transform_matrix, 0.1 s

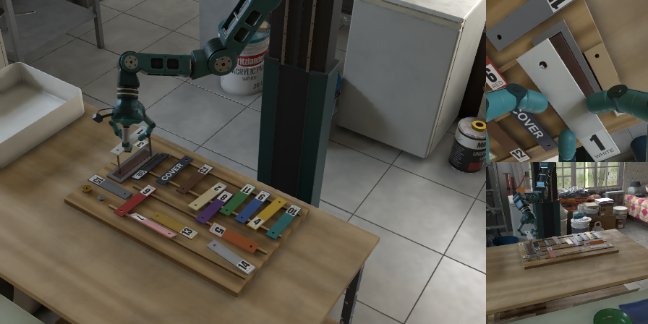R 445 -289 118, -1 1 -100, -90 -43 0, 42, tips 0 -30 137, 26 15 136, -24 14 136. Base. Camera 1652 707 1326, -69 -35 -64, -48 88 3
matrix: 0.426 -0.904 -0.006 0.445 -0.904 -0.426 0.009 -0.289 -0.011 0.001 -1.000 0.118; gripper: 0.042; thumb: 0.000 -0.030 0.137; index: 0.026 0.015 0.136; middle: -0.024 0.014 0.136
base: 0.000 0.000 0.000

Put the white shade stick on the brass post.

matrix: 0.423 -0.906 -0.006 0.443 -0.906 -0.423 0.005 -0.292 -0.007 0.004 -1.000 0.115; gripper: 0.027; thumb: 0.000 -0.030 0.136; index: 0.021 0.012 0.134; middle: -0.021 0.012 0.134
